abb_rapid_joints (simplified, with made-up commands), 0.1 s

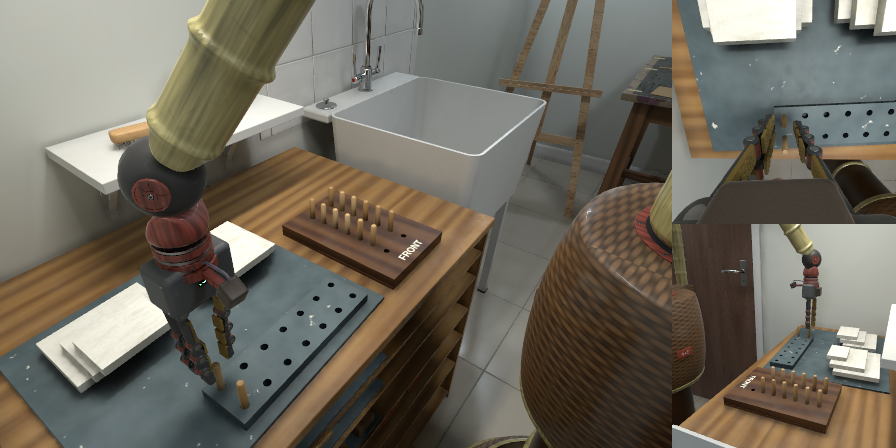R joints -51 36 32 76 0 37 39, 435 494 838, 0 0 -100, 21 -98 0, 30. Torso joints 265. Base. Camera 42 613 1310, 62 -55 -56, -67 -75 -1
MoveAbsJ [-50.7,35.6,32.0,75.6,-0.3,36.6,38.9], v10, fine, tool0;
g_MoveTo 29.9;
Set_torso [265.3];
Set_base [0.0,0.0,0.0];

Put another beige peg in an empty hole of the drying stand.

MoveAbsJ [-50.6,37.1,32.5,75.0,0.3,35.1,38.2], v150, fine, tool0;
g_MoveTo 23.9;
